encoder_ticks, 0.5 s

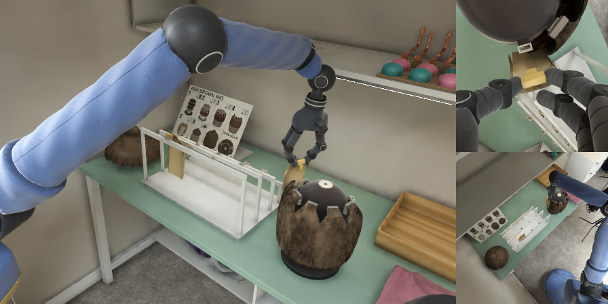R joints -10 133 -24 75 -64 54 -27, 523 -931 312, 2 8 -100, -32 94 6, 19, tips 0 -22 176, 15 24 178, -15 17 176. Torso joints 508. Base. Camera -482 -799 850, 88 9 -47, 12 -99 5
1937,3566,1770,2905,1319,2668,1744,19,0,-22,176,15,24,178,-15,17,176,508,0,0,2048

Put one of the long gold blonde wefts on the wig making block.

1946,3562,1751,2904,1320,2665,1732,5,0,-16,174,15,15,175,-15,17,176,508,0,0,2048
